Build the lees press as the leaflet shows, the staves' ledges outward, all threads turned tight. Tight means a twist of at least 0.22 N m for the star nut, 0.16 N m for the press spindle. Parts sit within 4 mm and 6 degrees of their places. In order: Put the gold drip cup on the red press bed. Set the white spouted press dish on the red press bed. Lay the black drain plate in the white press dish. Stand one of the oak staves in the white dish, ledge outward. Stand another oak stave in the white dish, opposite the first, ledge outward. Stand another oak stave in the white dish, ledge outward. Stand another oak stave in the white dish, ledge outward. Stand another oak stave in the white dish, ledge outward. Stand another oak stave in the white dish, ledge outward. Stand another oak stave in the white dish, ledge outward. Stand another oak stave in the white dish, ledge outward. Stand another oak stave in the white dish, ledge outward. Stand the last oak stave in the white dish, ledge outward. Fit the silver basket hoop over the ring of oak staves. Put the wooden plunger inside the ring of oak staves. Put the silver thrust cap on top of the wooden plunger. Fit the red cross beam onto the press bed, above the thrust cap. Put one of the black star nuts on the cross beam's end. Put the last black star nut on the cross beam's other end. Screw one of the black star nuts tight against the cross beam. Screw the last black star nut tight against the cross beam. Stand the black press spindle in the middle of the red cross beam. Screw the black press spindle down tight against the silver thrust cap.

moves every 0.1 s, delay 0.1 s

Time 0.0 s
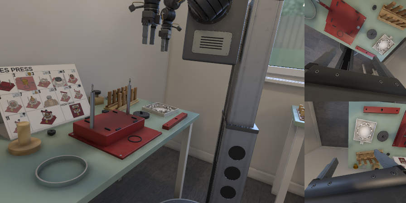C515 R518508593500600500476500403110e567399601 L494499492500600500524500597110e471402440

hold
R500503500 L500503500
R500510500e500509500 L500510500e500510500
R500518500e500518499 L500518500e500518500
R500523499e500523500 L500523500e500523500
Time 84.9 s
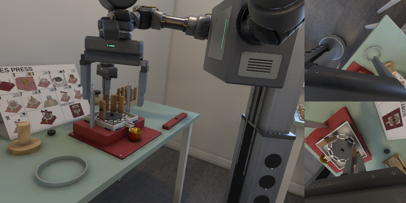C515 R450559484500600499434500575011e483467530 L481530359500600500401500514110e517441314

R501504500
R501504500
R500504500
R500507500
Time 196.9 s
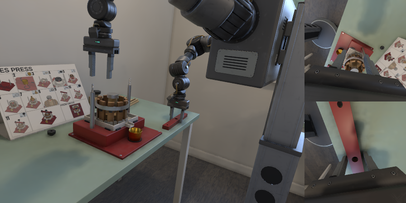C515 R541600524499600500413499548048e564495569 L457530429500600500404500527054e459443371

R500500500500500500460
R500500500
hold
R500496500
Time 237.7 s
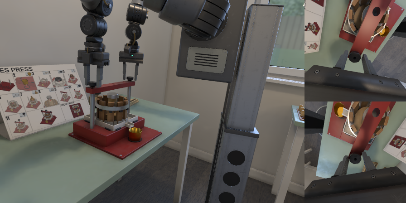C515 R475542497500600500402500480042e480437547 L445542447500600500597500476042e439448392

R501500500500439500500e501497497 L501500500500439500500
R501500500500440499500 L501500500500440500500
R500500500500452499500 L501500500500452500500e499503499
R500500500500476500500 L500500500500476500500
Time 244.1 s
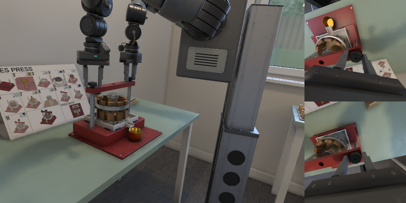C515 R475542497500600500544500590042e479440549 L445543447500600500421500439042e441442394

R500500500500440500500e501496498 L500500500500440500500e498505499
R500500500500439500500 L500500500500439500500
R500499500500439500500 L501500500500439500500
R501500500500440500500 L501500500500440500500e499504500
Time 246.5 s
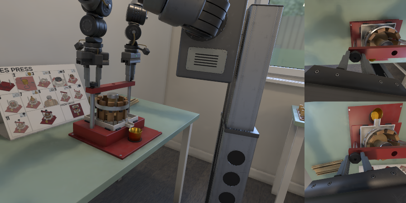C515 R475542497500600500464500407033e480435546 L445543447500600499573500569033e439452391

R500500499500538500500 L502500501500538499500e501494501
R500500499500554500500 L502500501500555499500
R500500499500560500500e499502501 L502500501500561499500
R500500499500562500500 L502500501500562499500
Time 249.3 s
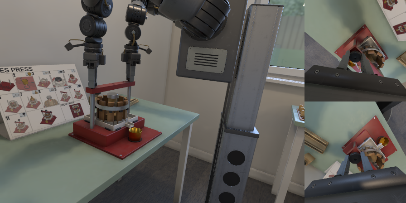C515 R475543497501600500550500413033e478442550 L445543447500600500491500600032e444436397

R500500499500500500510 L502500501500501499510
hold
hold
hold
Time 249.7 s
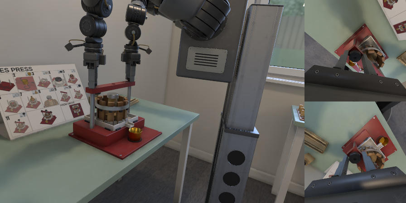C515 R475543497501600500550500413043e478442550 L445543447501600500492500600042e444436397

R501500501500486500500 L500500499500487500500
R500500501500462500500e501496498 L500500499500463500500
R500499500500445500500 L500500500500446500500
R500499499500440500500 L500499500500440500500
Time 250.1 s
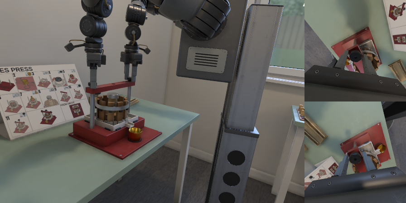C515 R475543497501600500577500436043e478442550 L445543447501600501458500591042e443437396

R501500500500439500500e501497498 L500500500500439500500e498504499
R500500500500439500500 L500500501500439500500
R500500500500439500500 L500500500499439500500
R500500500500440500500e501497498 L500500500500439500500
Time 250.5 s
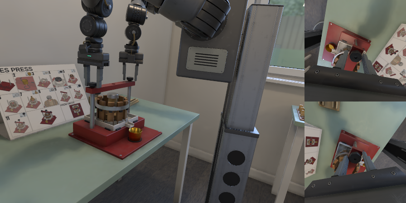C515 R475543497500600500598500521043e478441549 L445543447500600501403500524042e442440395

R500500500500440500500 L500500500500440500500
R500500500500440500500 L500500499500440500500e499504499
R500500500500440500500 L500500500500439500500
R500500500500439500500e501495498 L500500500500439500500
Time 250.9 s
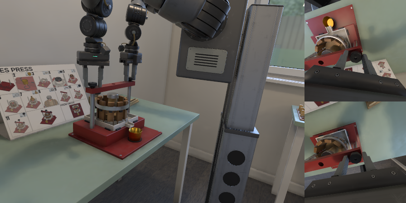C515 R475543497500600500545500589043e479440548 L445543447500600500421500439042e441442394

R500499500500439500500 L500500500500439500500
R500499500500439500500 L500499500500439501500
R501500500500439500500e501498500 L500500500500439500500e499504501
R501500500500440500500 L500500500500440500500
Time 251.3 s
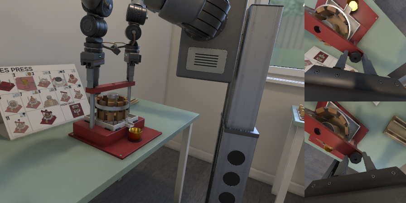C515 R475542497500600500468500595043e479439548 L445543447499600500488500401042e440445393

R500500500500439500500 L501500500500439500500
R500500500500439500500e501497499 L501500500500439500500
R500500500500439500500 L500500500500440500500
R500500500500439500500 L500500500500439500500e499503501
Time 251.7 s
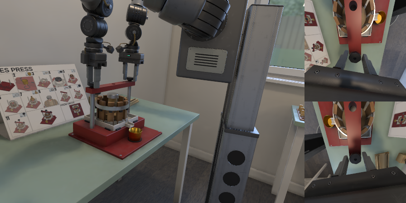C515 R475543497499600500403500524043e479438547 L445543447499600500577500436042e440447392

R500500500500439499500 L500500500500439500500
R500500500500439499500e501496497 L500500500500439500500
R501500500500440500500 L500500500500440500500
R500499500500440500500 L501500500500440500500
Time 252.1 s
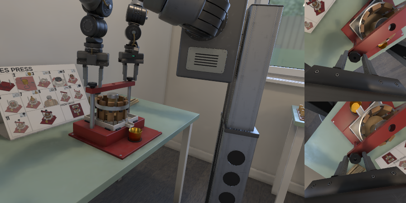C515 R475543497500600500421500439043e480437547 L445543447500600499598500521042e439450392

R500500500500453500500 L501500500500453500500e499502499
R500500500500476500500 L500500500501476500500
hold
hold
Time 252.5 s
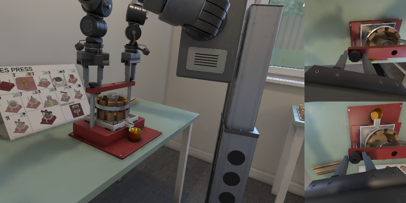C515 R475543497500600500464500407043e480436547 L445543447500600500573500569042e439451391

hold
R500500500500500500460 L500499500500501500460
R500500500500500500460 L500499500500500500460
R500500500500501500460 L500500500500500500461
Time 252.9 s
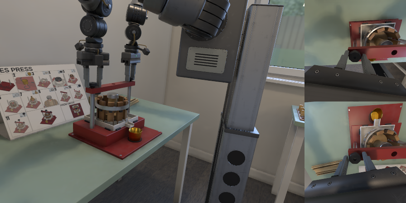C515 R475543497500600500464500407041e480436546 L445543447500600500573500568033e439451391

R500500500500501500466 L501500501
hold
hold
R500500499500511500500 L501500501500512500500
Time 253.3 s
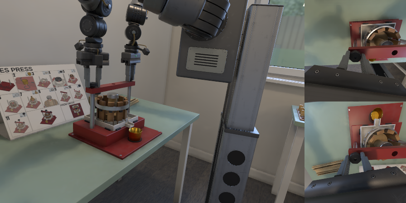C515 R475543497500600500464500407032e480436546 L445543447500600500573500568032e439451391

R500500499500532500500e500499500 L501500501500533500500
R500500499500548501500 L501500501500548500500
R500500499500554501500 L501500501499553500500
R500500499500555501500e500502502 L502500501499555500500e501493505
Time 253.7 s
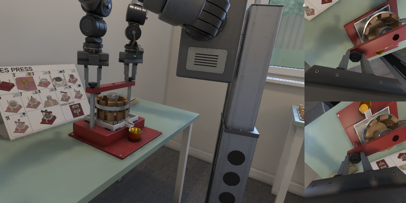C515 R475543497500600500431500428032e480436546 L445543447500600500594500535032e439451391

R500500499499554501500 L502500501500555500500
R500500499500554501500e499501501 L502500501500554500500
R500500500500554501500 L502500501500554500500
R500500500500554501500e500501501 L502500501500555500500e502493504
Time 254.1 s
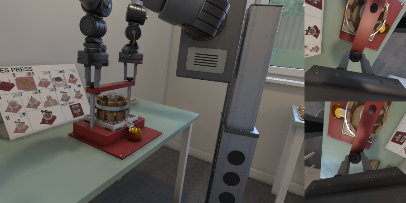C515 R475543497501600500400501510032e479437547 L444543447500600500586500449032e439448392

R500500500500553501500 L502500501500554500500
R500500500500553501500 L502500501500554500500
R500500500500553501500e499501499 L502500501500554500500
R500500500500553501500 L503500501500554500500
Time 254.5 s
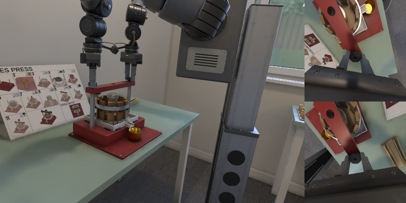C515 R475543497501600500430501571032e479439548 L444543447500600500533500406032e440446392

R500500500500554501500 L503500501500555500500e503493505
R500500500501554501500 L503500501500554500500
R500500500501553501500e499501498 L503500500500554500500
R500500500501553501500 L503500500500555500500
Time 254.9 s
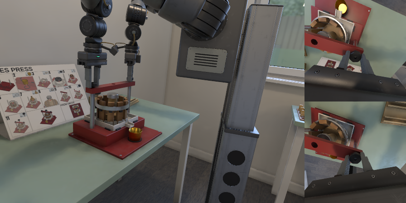C515 R475543497500600500511500599032e479439549 L444543447500600500448500414032e441444393

R500500500501554500500 L502500500500555500500
R500500500501554500500e499501498 L502500500500555500500e502493504
R500500499501553500500 L502500500500554500500
R500500499500547500500 L502500500500548500500
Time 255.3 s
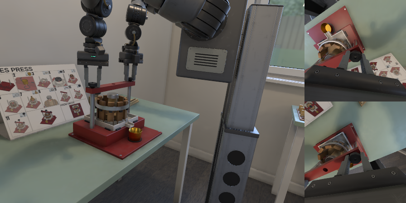C515 R475543497500600500578500563032e479440549 L444543447500600501403500477032e442442394

R500500499500535500500 L502500500500535500500
R500500499500522500500e500499498 L502500500500522500500
L502500500500511500500
R500500499500504500500 L502500500500505500500
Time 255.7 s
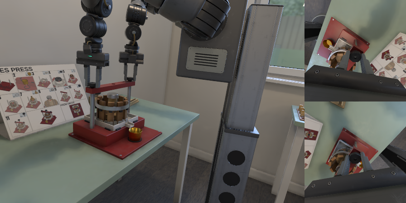C515 R475543497500600500597500525032e478441549 L445543447500600501402500519032e442441394

hold
hold
hold
R500500500500501500535 L502500500500502500512
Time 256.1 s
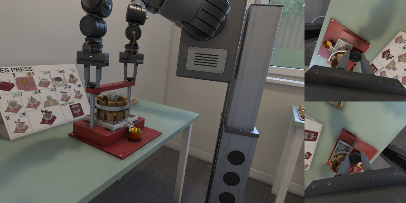C515 R475543497500600500597500523032e478440549 L445543447500600500402500520032e442441395

hold
hold
hold
hold
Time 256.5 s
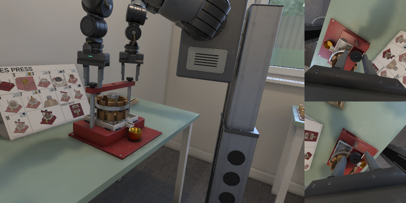C515 R475543497500600500597500523063e478440549 L445543447500600500402500522044e442441395

hold
L500496500
L500489500
L500483497
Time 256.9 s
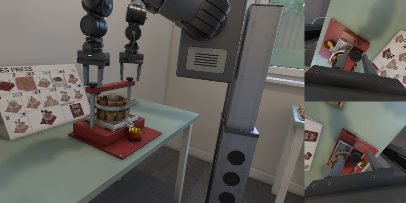C515 R475543497500600500597500523067e478441549 L445542447500600501402500522044e442440395

L499481492
L498483486
R500500499 L497489481e506489480
L495494477
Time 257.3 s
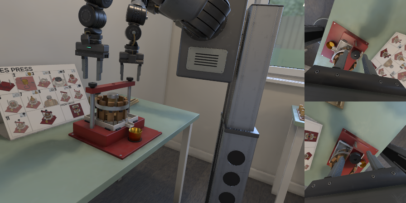C515 R475543497500600500597500523067e478441549 L444535443500600501402500522044e445435390

L496496476
L496497476
L496498476
R501496500 L495498471
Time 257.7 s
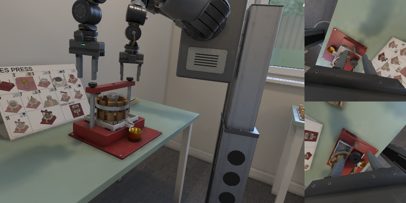C515 R475543497500600500597500523067e478441549 L443533433500600501402500522044e447433380

R500489500 L493497462
R500484501500502500500 L491496451
R500484501500504500500 L490496441e516513441
R498488506499509500500 L490496438
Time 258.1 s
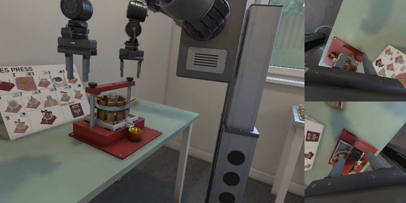C515 R475539497500600500598500522067e480438550 L440532418500600501402500522044e451434364

R495495515499516500500 L490497442
R492502524499521500500 L492497455
R491507529498522500500 L494498471
R489511534498523500500 L497498485
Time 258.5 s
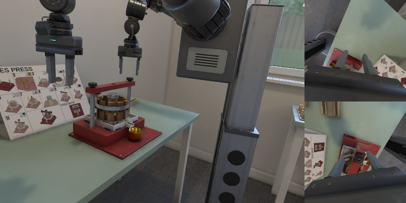C515 R472537504500600499600500496067e483437557 L437531392500600502402500522044e460440341

R486515541498527500500e514514534 L499499494
R484519547498533501500e517518537
R481521553498538502500e521522541
R479523557498540502500e522524539 L500500501
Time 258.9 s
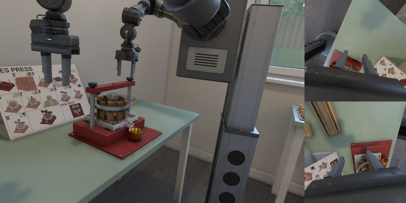C515 R465544522498600496589500454067e489443572 L437530390500600501402500522044e463441338

R477523558498540502500e521523533
R472523555499541503500e516523525
R464523549499542503500e507525515
R457523545499542503500e497524504
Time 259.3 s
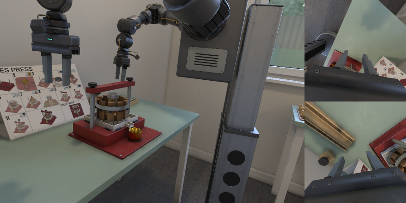C515 R454554546493600496547500412067e497454586 L437530390500600501402500522044e462441338

R452523542500541504500e489523495
R449522540501541504500
R449522538501541504500
R452521536501538504500
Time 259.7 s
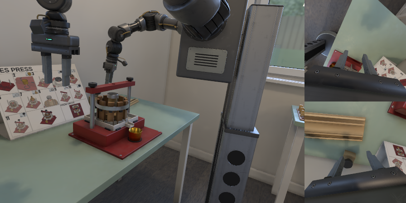C515 R433564564488599501487500401067e493464585 L436530390500600501402500522044e462441338

R456520534502535503500
R464515526502529503500
R475510516502520502500
R485504508501511502500
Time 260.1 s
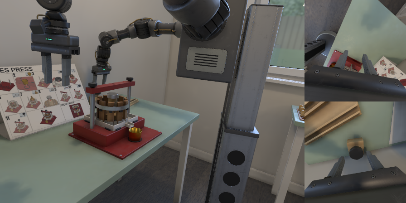C515 R417571577487599509443500418067e483477574 L436530390500600501402500522044e462441338

hold
R499500499
R500500499
hold
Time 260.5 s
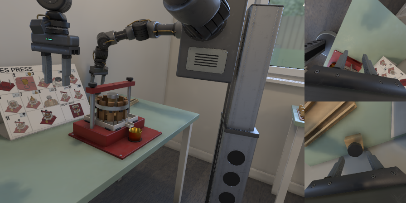C515 R414572578486599510438500421067e481480569 L437530390500600501402500522044e462441338

hold
hold
R499505500
R498512500
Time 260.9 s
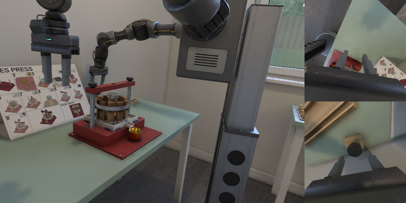C515 R414572578486598510438500421067e481480569 L436530390500600501402500522044e462441338

R498520500500499500500
R498523500
R500521500
R500514500
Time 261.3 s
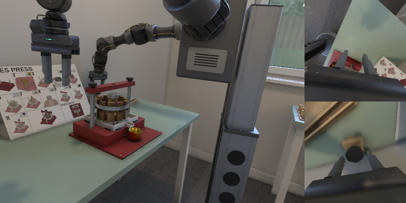C515 R413581578486599510439500421067e479486566 L436530390500600501402500522044e462441338

R500508500
hold
hold
hold
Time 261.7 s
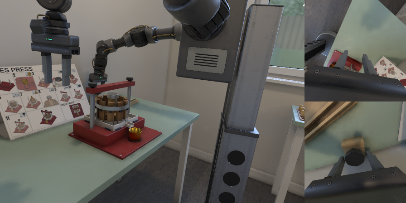C515 R413584578486599510439500421067e479489565 L436530390500600501402500522044e462441338

hold
R500499500500500500460
R500499500500500500460
R500500500500500500460
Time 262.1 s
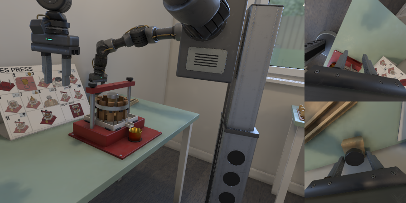C515 R413584578486598510439500421067e479489565 L436530390500600501402500522044e462441338

hold
hold
hold
R500500499500500500460
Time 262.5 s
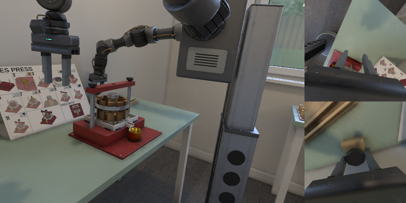C515 R413584578486598510439500421056e479489565 L436530390500600501402500522044e462441338

R500500499500500500490
R500496500500500500490
R500489500500500500490
R500478500
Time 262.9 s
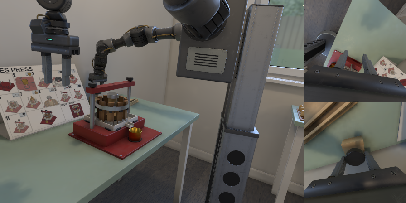C515 R413583578486599510439500421055e479489565 L436530390500600501402500522044e462441338

R501468500
R501458499500495500500
R501451496500486500500
R505449487500478499500
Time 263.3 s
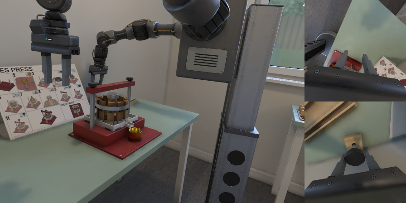C515 R413568577485598510444500417055e481480569 L436530390500600501402500522044e462441338

R510450472500472499500e514457515
R516457457500470500500e514461513
R521469447500472500500e512470509
R523478441500473499500e507479503
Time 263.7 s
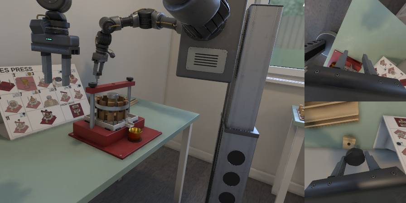C515 R419549564483598504480501402055e486463576 L436530390500600501402500522044e462441338

R524482439499473499500e502482497
R523482439499474499500e500483494
R524482438499474499500e496482488
R524482438500474500500e494482484
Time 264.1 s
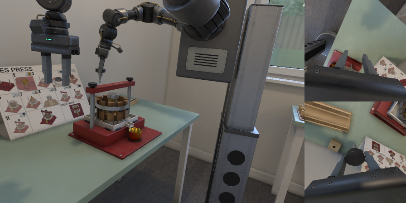C515 R429541539483598497519501402055e488454576 L436530390500600501402500522044e462441338

R525482438500473500500e492483481
R525483438500473499500e490484477
R524482438499474499500e489484473
R524483438499474499500e488485469
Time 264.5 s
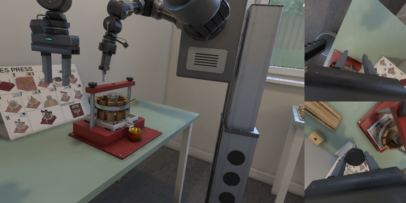C515 R440534514485599492555501416055e485447568 L436530390500600501402500522044e462441338

R524482438500474500500e488485467
R523483442500475500500e489485466
R520485451499479500500e493486470
R517488460499483499500
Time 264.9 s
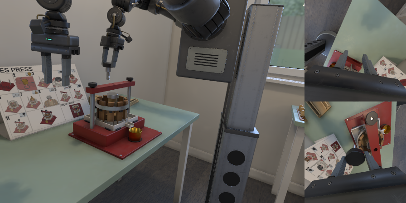C515 R450526489489599487581501442055e481440554 L436530390500600501402500522044e462441338

R513491469500486499500
R511494474500488500500
R510496475499488500500
R509499478499488500500
